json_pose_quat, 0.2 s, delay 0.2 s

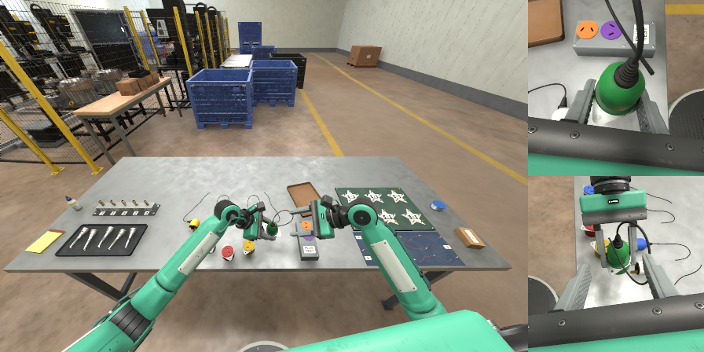R 466 -168 219, 34 77 -54, 93 -19 32, 63. L 510 -104 119, 0 -72 -69, -96 19 -20, 48. Camera 138 -15 722, 75 -12 -65, -16 -99 0
{"right": {"position": [0.466, -0.168, 0.219], "rotation": [0.178, -0.632, -0.610, -0.444], "gripper": 0.063}, "left": {"position": [0.510, -0.104, 0.119], "rotation": [0.237, 0.552, -0.735, 0.315], "gripper": 0.048}}

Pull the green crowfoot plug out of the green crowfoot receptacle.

{"right": {"position": [0.475, -0.148, 0.204], "rotation": [0.177, -0.632, -0.610, -0.444]}, "left": {"position": [0.511, -0.104, 0.130], "rotation": [0.203, 0.525, -0.747, 0.353], "gripper": 0.038}}
